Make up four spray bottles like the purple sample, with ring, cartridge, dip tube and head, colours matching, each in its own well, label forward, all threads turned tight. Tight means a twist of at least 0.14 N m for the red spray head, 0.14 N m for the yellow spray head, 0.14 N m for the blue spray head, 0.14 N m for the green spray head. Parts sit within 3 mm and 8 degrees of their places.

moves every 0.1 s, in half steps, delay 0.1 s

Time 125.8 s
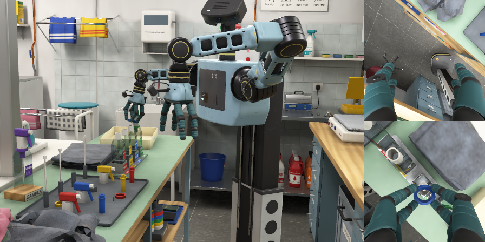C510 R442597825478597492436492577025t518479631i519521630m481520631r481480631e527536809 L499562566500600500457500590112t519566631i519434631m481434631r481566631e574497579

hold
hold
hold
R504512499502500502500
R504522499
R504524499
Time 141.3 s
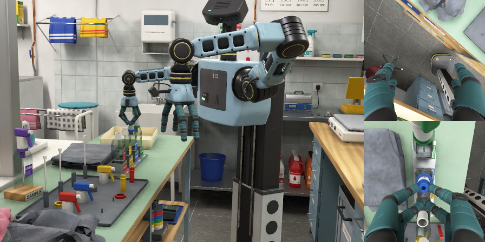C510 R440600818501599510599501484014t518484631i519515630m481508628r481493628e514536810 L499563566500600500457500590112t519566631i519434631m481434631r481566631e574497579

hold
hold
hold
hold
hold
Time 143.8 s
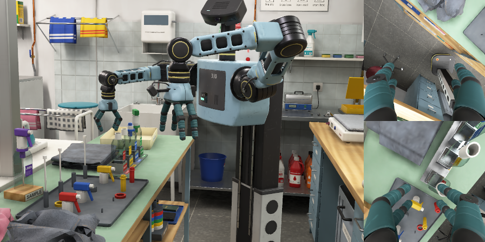C510 R419597764496600509592500539050t518466631i519533631m481533631r481467631e486536804 L499562566500600500457500590112t519566631i519434631m481434631r481566631e574497579

R452496353498458500500
R451496355498456500500e399500420
R451496355498456502500e402496411
R451496355498456502500
R451496355500456502500
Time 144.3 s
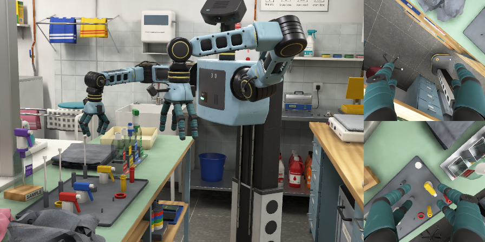C510 R409597735495600507576499565050t518466631i519533631m481533631r481467631e465537790 L499562566500600500457500590112t519566631i519434631m481434631r481566631e574497579

R451496355500456502500
R451496355500456502500
R451496357498456502500
R451496357498458502500
R454498363498458502500
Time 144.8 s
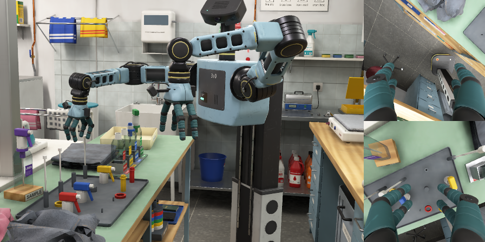C510 R398597707494600505554499584050t518466631i519533631m481533631r481467631e450537767 L499562566500600500457500590112t519566631i519434631m481434631r481566631e574497579

R460498383498464502500
R470498407499472504500
R480498441499482504500
R488498467
hold
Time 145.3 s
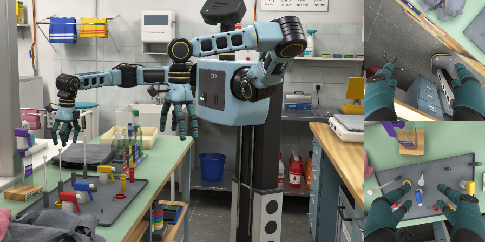C510 R392596686493600504535499594050t518466631i519533631m481533631r481467631e445538744 L499562566500600500457500590112t519566631i519434631m481434631r481566631e574497579

R498498498498498502500
hold
hold
hold
R501506504t500512500i500488500m500488500r500512500
R501516504
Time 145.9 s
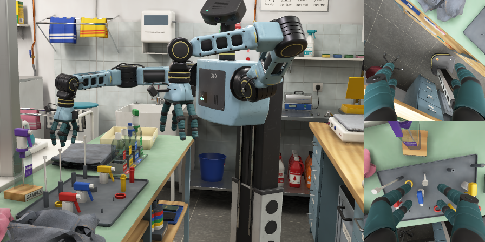C510 R391596685492600503534500594050t518466631i519533631m481533631r481467631e445538742 L499562566500600500457500590112t519566631i519434631m481434631r481566631e574497579

R503532505t500513500i500488500m500488500r500512500
R503542505t500513500i500487500m500487500r500512500
R501540504t500511500i500488500m500488500r500512500
R501528504t500504499i500494499m500494499r500505499
R502516502t500504500i500495500m500495500r500504500
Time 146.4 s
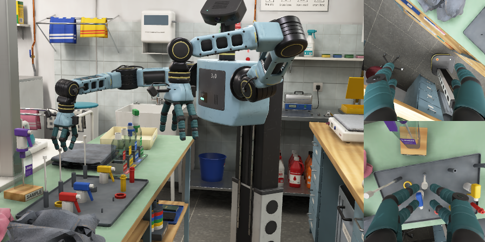C510 R391602685492600503534500594015t518485632i519516631m481517631r481483631e445540742 L499562566500600500457500590112t519566631i519434631m481434631r481566631e574497579

Rt500504499i500496499m500497499r500503499
Rt500507498i500492497m500492497r500508497
Ri500491496
Rt500506497i500490496m500493497r500507497
Rt500506498m500496499r500503499
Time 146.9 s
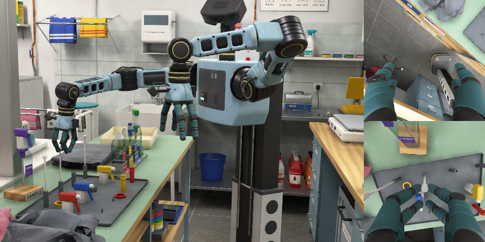C510 R391604685492600503534500594008t518489631i519513631m481508629r481491629e445541742 L499562566500600500457500590112t519566631i519434631m481434631r481566631e574497579

R502496502i500491497
R504482503
R504460503
R502426502
R502394502
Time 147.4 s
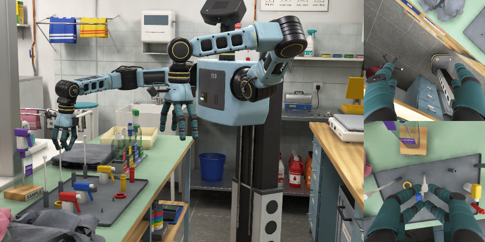C510 R391601685492600503534500594009t518489631i519514631m481506629r481492629e445540742 L499562566500600500457500590112t519566631i519434631m481434631r481566631e574497579

R502370502
R505360507
R513368529500500500500
R524384555500500502500
R538416590497500504500e516464599
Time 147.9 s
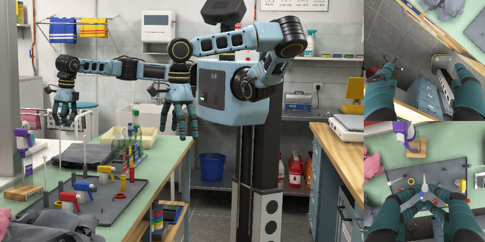C510 R392576687491600502534501594009t518489631i519514631m481506629r481492629e446531744 L499562566500600500457500590112t519566631i519434631m481434631r481566631e574497579

R547442618497500506500e527484629
R554464638495500505500e541494644
R556474647495500503500
R558478647497500504500
R561482645497500504500
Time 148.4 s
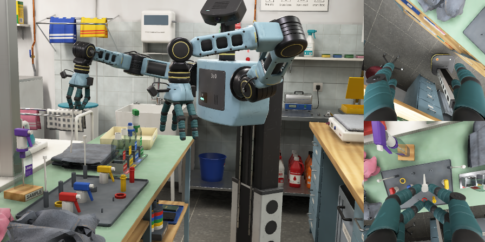C510 R400566710486599499533505594009t518489631i519514631m481506629r481492629e451527768 L499562566500600500457500590112t519566631i519434631m481434631r481566631e574497579

R561482643
R561482643498500502500
R561482645
R559482645498500500500
R559482645500500500500
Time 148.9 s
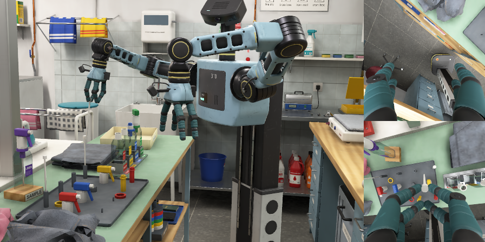C510 R412562738483599497533509594009t518489631i519514631m481506629r481492629e468531792 L499562566500600500457500590112t519566631i519434631m481434631r481566631e574497579

R559480645
R559480645
R559480645
R559482643503500496500
R559482643503500494500
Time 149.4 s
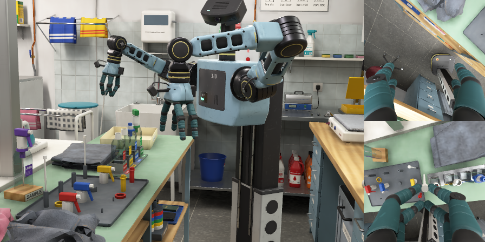C510 R422558767483598496533509594009t518489631i519514631m481506629r481492629e488536805 L499562566500600500457500590112t519566631i519434631m481434631r481566631e574497579

R559482643505500495500e582504521
R559482645505500493500e584484517 Le500498500
R559480645507500493500e583466513 Le498500500
R561480643508500491500e580450507
R560478641508500491500e573440501
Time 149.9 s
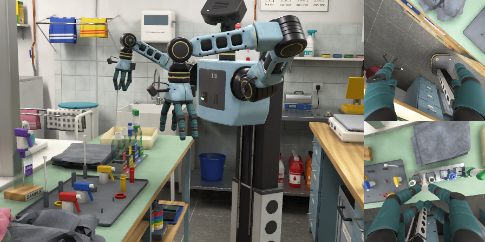C510 R433555795487599498533506594009t518489631i519514631m481506629r481492629e506536809 L499562566500600500457500590112t519566631i519434631m481434631r481566631e574497579

R558478637508502491500e564430495
R547480618507500493500e552434491
R538482594507500495500e536442490
R525488562e526456491
R516492535e516468493
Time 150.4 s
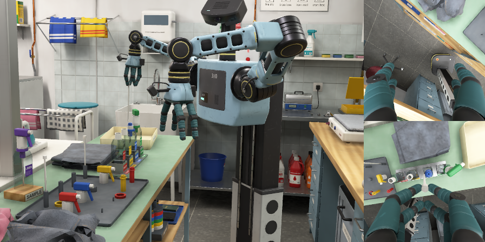C510 R443551819492600502533501594009t518489631i519514631m481506629r481492629e518525809 L499562566500600500457500590112t519566631i519434631m481434631r481566631e574497579

R509496516
hold
R504498503502500500500
hold
hold
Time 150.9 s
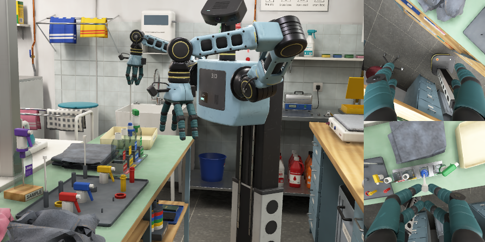C510 R444551822492600503533500594009t518489631i519514631m481506629r481492629e520521808 L499562566500600500457500590112t519566631i519434631m481434631r481566631e574497579

hold
hold
hold
R504498499
R505498497
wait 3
R502510498
R500518498502500500500
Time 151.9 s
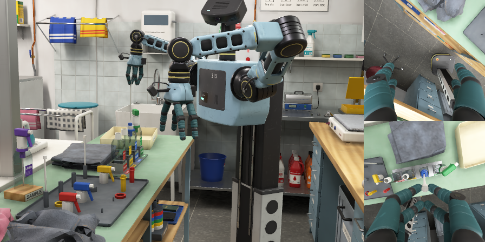C510 R444551822492600504533499594009t518489631i519514631m481506629r481492629e520521808 L499562566500600500457500590112t519566631i519434631m481434631r481566631e574497579

R500526498
R502532498
R504550499
R504570501
R502592500
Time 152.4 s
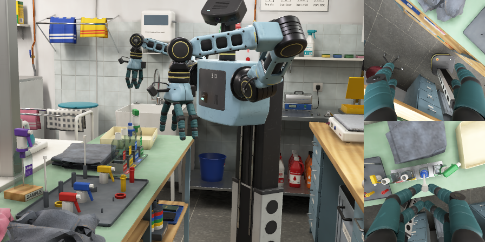C510 R444556821492600504533498594009t518489631i519514631m481506629r481492629e521522808 L499562566500600500457500590112t519566631i519434631m481434631r481566631e574497579

R502608500
R502616498e512522502
R504620499e508526503
R504622499
R504620499
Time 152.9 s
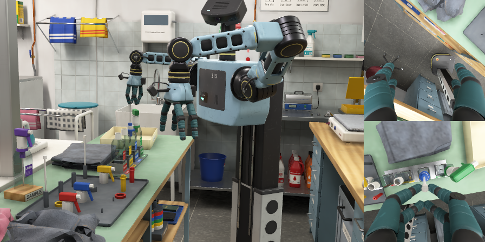C510 R444577822492600504533498594009t518489631i519514631m481506629r481492629e524525808 L499562566500600500457500590112t519566631i519434631m481434631r481566631e574497579

R504606499
R504586499
R504558499
R504534499
hold
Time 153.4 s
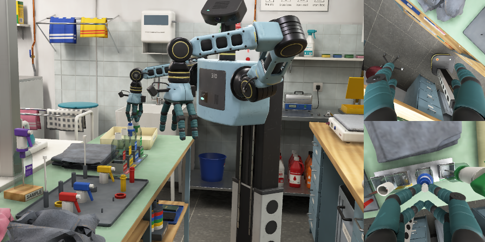C510 R444597821492600504533499594009t518489631i519514631m481506629r481492629e523528809 L499562566500600500457500590112t519566631i519434631m481434631r481566631e574497579

R502504500
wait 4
Rt500503499i500495498m500499500r500501500
R502496498t501500500i500501500m500499500r500499500
R501484496t500498500i500502500m500502500r500498500
R499472486t500496500i500504500m500504500r500496500e500502500
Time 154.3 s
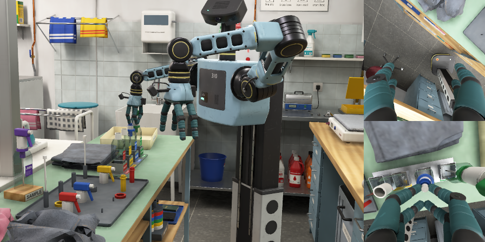C510 R444599821492600504533499594010t519488631i519514631m481506629r481492629e523528809 L499562566500600500457500590112t519566631i519434631m481434631r481566631e574497579

R491462458t500489500i500510500m500513501r500489501e500500500
R483462424500498498500t500478500i500521500m500525502r500476502e487500502
R477474392t500476500i500523500m500529502r500473502
R473492371498496498500i500517499r500478501
R471506360498496498500i500509499m500514500
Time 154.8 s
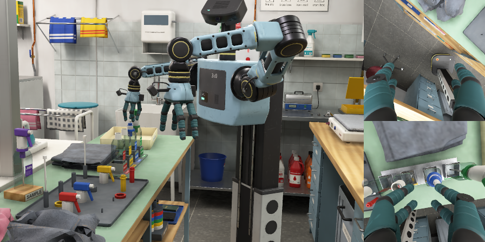C510 R442593812492600505533498594047t519469632i519532632m481526631r481473631e522527809 L499562566500600500457500590112t519566631i519434631m481434631r481566631e573497579

R469512356496494497500
R469514356e427514501
R469516356496494497500e413522496
R469514356
R469514356498496498500
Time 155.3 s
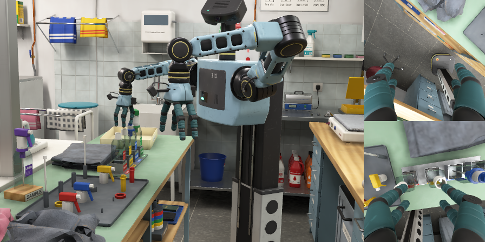C510 R435595784494600504530498595064t519460631i519540631m481540631r481461631e509529809 L499562566500600500457500590112t519566631i519434631m481434631r481566631e574497579

R469514356498496498500
R469516356496494499500
R469524356496494499500
R471532358
R471540360498496498500
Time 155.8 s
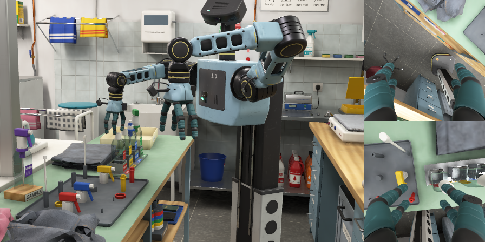C510 R428599755496600503527498596064t519460631i519540631m481540631r481461631e487534804 L499562566500600500457500590112t519566631i519434631m481434631r481566631e574497579

R470542362498496500500
R470544362498494500500
R470546362
R470546362496496499500e413538399
R470546362496496499500e421536390
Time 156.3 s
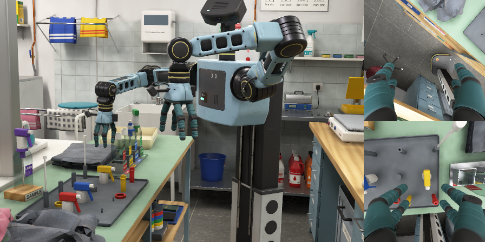C510 R422607728498600502524498597064t519460631i519540631m481540631r481460631e466542790 L499562566500600500457500590112t519566631i519434631m481434631r481566631e574497579

R470544362498496500500e430534383
R470544362498494500500e439534377
R470546364
R470546364498494500500
R470544366
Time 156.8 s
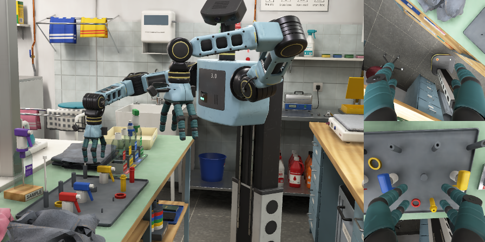C510 R416617700500600501521499598064t519460631i519541631m481540631r481460631e452550766 L499562566500600500457500590112t519566631i519434631m481434631r481566631e574497579

R472542373498496502500
R477536392498496502500
R483528418
R487518447
R493510472
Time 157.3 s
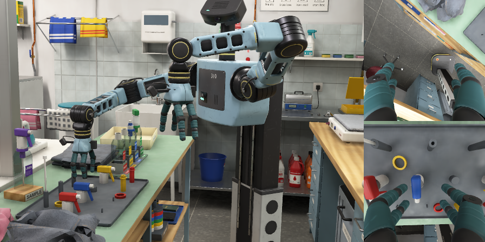C510 R410625676501600501518499598064t519460631i519541631m481540631r481460631e448555741 L499562566500600500457500590112t519566631i519434631m481434631r481566631e574497579

R496504491
hold
hold
hold
hold
